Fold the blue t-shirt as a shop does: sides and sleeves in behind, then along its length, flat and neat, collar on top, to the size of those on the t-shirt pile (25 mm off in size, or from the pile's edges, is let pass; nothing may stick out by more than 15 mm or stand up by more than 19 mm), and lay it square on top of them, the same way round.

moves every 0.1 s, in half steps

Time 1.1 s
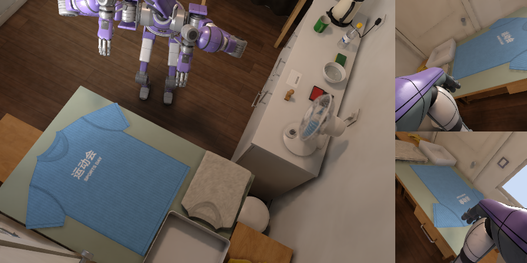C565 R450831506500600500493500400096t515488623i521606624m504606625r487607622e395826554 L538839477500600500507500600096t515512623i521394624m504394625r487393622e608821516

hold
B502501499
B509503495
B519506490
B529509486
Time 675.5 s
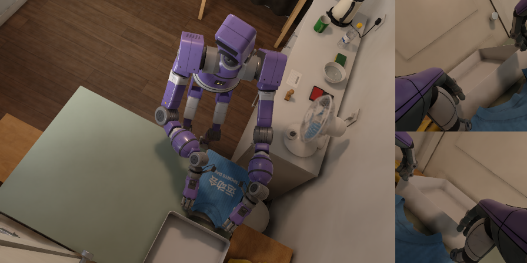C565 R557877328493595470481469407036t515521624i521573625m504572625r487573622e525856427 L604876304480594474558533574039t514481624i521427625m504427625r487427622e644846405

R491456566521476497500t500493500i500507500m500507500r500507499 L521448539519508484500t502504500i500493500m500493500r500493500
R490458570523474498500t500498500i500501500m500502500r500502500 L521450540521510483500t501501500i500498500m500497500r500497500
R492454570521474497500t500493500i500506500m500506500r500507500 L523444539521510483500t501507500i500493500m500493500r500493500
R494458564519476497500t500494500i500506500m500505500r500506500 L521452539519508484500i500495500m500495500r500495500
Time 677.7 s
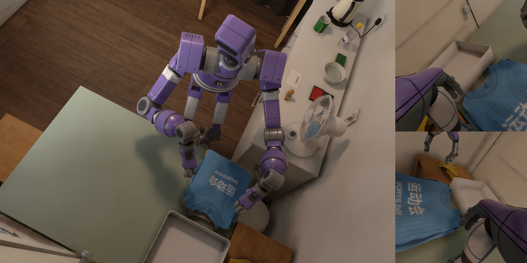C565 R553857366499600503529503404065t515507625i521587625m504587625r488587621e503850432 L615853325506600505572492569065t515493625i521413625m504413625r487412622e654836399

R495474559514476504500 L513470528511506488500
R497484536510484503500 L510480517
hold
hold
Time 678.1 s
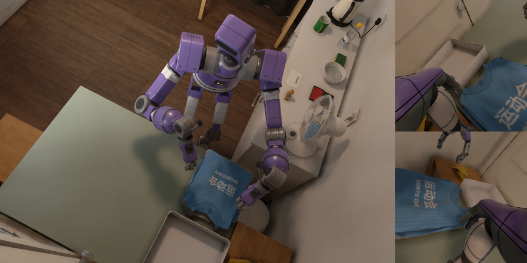C565 R553854373496600508538509408069t515505625i522589625m504589625r487590621e501848432 L617849328510599509573487567069t515495625i521411625m504411625r487411622e655833398

hold
R523504514501492498500t500502500i499497500m500497500r500497500
R549506527499482498500t501505500m500499500r500494500 L500500500501500498500
R562508533496478499500t501516499i499491500m500495499
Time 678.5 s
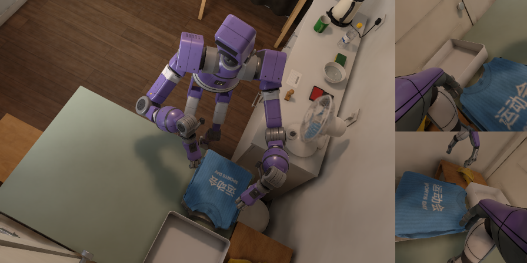C565 R559855376497600507546508411064t515508625i521587625m504588625r487586621e502849432 L617849328510599509573486567069t515495625i521411625m504411625r487411622e655833398

R564508533496478499500t500503500i500497500m500496500
R559508534499478498500t500504500i500495500m500495500r500495500 L500500500
R555508533499478498500i501497500m500495500
R536504522499486498500t500503500i500498500m500499500
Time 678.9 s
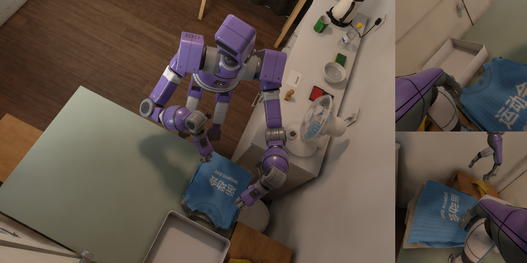C565 R571857383497600505559506419052t515514624i521581625m504581625r487581621e507852432 L617849328510599509573486567069t515495625i521411625m504411625r487411622e655833398

Rt501515498i500492499m500497499
Rt500502500i500498500m500499500
R499500498500500500500t500497500i501500500m500498500
R504502499t499495501i500501501m500498501r500497500
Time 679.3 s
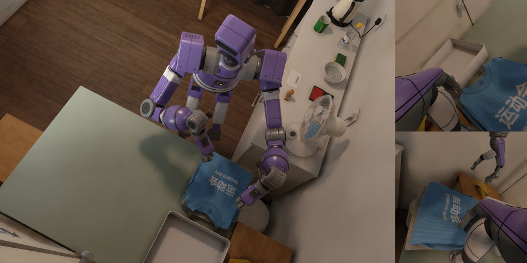C565 R571857383497600504559505420047t515517624i521578625m504580625r487580621e507852431 L617849328510599509573486567069t515495625i521411625m504411625r487411622e655833398

R530506495498498499500i500499500m500497500
R556512490495496497500t500502500i500497500
R571514488493496494500i500499500m500499500r500497500
R573514488493496494500t501509499i500495500m500498500r500495500
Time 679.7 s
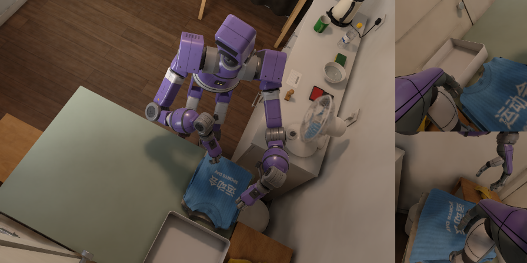C565 R583859381500600501561501421044t515518624i521576626m504577625r487576621e514854429 L617849328510599509573486567069t515495625i521411625m504411625r487411622e655833398

R573514490493494494500t500502500i500497500r500498500
R573516490493494494500t500504500i500494500m500495500r500495500
R573516490493496494500t499502500m500495500r500496500
R567514490493496494500m500495500
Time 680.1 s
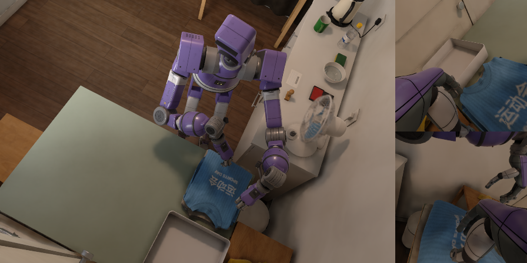C565 R599862379503600497564495423033t515523624i521570626m504572625r487571621e524856427 L617849328511599509573486567069t515495625i521411625m504411625r487411622e655833398

R543508493t500502500i500498500m500499500
R515504498t501511498i500493498m500497499
R500500500498500499500t500502500i500498500m500499500
Rt500498500i500501500m500498500
